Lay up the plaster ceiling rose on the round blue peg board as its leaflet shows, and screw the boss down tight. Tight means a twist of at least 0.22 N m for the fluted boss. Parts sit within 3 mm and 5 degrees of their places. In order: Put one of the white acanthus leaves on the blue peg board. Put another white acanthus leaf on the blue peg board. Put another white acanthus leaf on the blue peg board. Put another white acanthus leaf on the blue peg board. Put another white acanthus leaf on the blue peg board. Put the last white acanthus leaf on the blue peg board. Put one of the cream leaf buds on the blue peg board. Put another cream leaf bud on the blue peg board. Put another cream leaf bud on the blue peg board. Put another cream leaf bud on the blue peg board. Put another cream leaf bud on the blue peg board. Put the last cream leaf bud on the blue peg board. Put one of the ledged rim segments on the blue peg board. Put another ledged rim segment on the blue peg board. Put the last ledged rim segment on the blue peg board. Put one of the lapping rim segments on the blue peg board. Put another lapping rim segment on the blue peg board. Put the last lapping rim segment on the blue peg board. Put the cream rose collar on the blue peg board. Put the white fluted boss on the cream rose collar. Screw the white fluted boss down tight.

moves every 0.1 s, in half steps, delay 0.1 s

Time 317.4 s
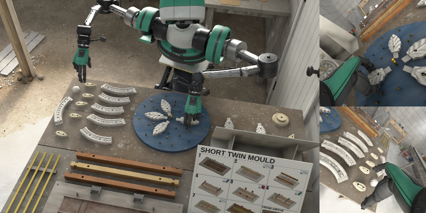C548 R404809588499600499483499402096t515488623i523606624m506606625r490540566l479539560e421771695 L537824521500600498520501598042t515483624i524426625m506426625r490458556l478458551e627763552

hold
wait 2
Lt500490499i500504500m500505499
L500500500t499500500i500501500m500501500
Lt500501500i500499500m500499500
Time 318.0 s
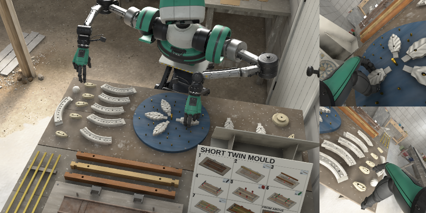C548 R404809588499600499483499402096t515488623i523606624m506606625r490540566l479539560e421771695 L537824521500600498520501598043t515484624i524426625m506426626r490458556l478458551e627763552

L502498501t500501500i500498500m500498500
L502494501t500501500i500498500m500498500
L500490500t500502500i500497500m500497500
L498478499t500503500i500497500m500497500
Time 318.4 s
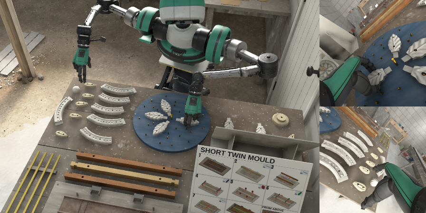C548 R404809588499600499483499402096t515488623i523606624m506606625r490540566l479539560e421771695 L537823521500600498520501598047t515486625i524424625m506423626r490458556l478458551e627763552

L499468494500504500500t500502500m500497500r500501501l500501501
L502464477500526500500t500503500i500495500m500496500r500503503l500501504
L507472459500548500500t500502500r500501506l500501503
L520482451502562501500t500501500r500501505l501501506
